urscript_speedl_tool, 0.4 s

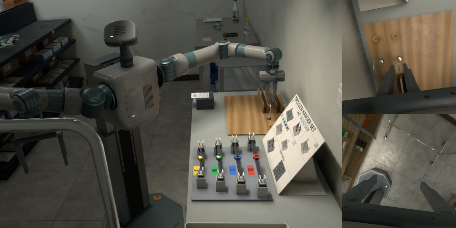R -508 690 979, 0 100 0, -97 0 -26, 128. L 496 840 1687, 0 100 0, -99 0 10, 24. Base. Camera 974, -4 47 88, 100 8 0

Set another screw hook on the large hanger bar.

speedl(in_tool([0.000, 0.000, 0.000, 0.00, 0.00, 0.00]), a=5) # right
rq_move(0) # right
speedl(in_tool([-0.002, -0.002, 0.064, 0.00, 0.00, 0.00]), a=5) # left
rq_move(207) # left
set_base([0.000, 0.000, 0.000])
